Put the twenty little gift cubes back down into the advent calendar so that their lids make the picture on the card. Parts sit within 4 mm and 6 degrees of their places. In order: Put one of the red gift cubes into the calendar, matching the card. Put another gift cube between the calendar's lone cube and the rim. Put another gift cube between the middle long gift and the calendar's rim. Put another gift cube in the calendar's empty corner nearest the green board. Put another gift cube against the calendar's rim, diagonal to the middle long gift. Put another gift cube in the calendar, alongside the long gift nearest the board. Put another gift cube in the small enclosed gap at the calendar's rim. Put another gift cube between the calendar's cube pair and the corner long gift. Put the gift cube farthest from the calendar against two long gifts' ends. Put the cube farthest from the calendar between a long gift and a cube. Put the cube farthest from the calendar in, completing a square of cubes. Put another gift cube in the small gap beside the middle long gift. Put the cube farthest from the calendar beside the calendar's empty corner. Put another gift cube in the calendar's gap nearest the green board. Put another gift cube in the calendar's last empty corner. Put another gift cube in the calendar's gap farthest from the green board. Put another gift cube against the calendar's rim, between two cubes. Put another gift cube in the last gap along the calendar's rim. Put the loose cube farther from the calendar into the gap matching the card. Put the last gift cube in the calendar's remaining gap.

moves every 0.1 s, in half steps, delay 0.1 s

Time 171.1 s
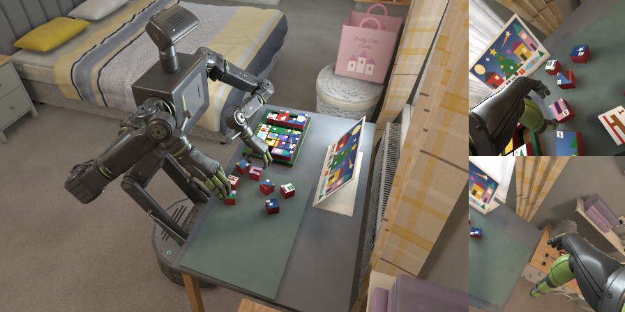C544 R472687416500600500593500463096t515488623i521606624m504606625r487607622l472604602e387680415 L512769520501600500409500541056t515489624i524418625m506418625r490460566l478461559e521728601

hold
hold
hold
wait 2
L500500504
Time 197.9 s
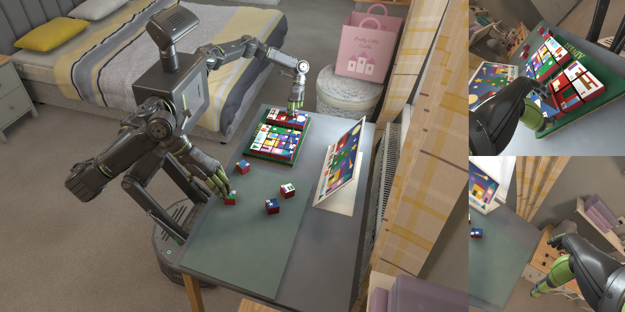C544 R472687416500600500593500463096t515488623i521606624m504606625r487607622l472604602e387680415 L563773621504600492536506593041t514482624i524426625m506426625r490457556l478458551e506697652

L504500490513500506500
hold
R498498501 Lt502485497i498507498m500507498
L498498501
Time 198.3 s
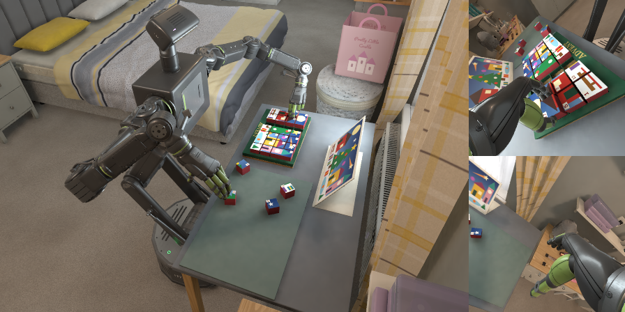C544 R472687416500600500593500463096t515488623i521606624m504606625r487607622l472604602e387680415 L563774619501600500536500593041t514482624i524426625m506426625r490457556l478458551e508697650

hold
Lt501489499i500505500m500505499
Lt500496500i500502500m500502500
Lt500501500i500499500m500499500
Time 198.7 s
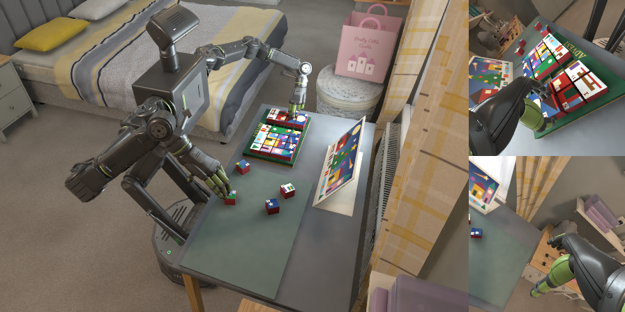C544 R472687416500600500593500463096t515488623i521606624m504606625r487607622l472604602e387680415 L563774619501600500536500593041t515482624i523426625m506426626r490457556l478458551e508697650

Lt500503500i500497500m500497500
Li500497500m500497500
hold
Lm500497500r500500501
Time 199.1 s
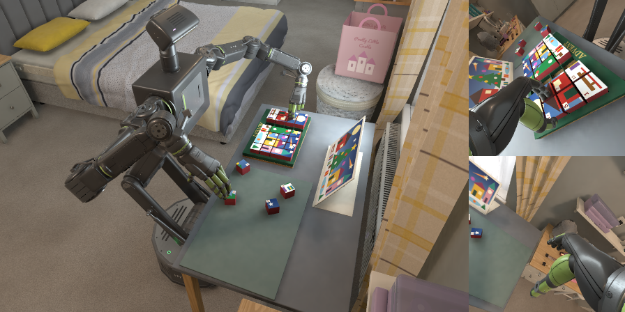C544 R472687416500600500593500463096t515488623i521606624m504606625r487607622l472604602e387680415 L563774619501600500536500593047t515485624i523423625m506423626r490457556l478458551e508697650

Lm500498500
L498496501t500503500i500496500m500495500r500501502l500501501
L498486501l501502503
L499476496r500502506l501503504
L496468484500498500500r500500505l501501505
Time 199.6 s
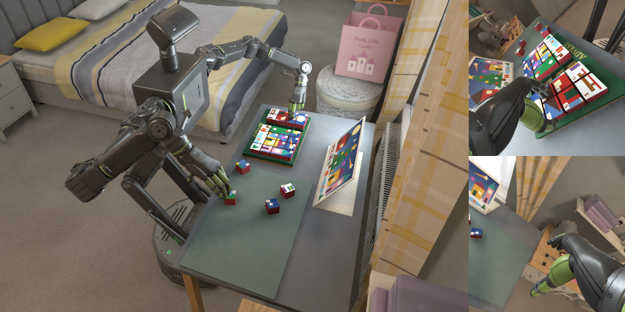C544 R472687416500600500593500463096t515488623i521606624m504606625r487607622l472604602e387680415 L563772619501600500536500593054t515488624i523419625m506418626r490458558l478460553e508696650

L493466466500494500500i500499500r500501503
L488474436501488502500r500500502l500500502
L485484407500484500500r500500502l500500502
L481492387500480500500r500500502e506494498
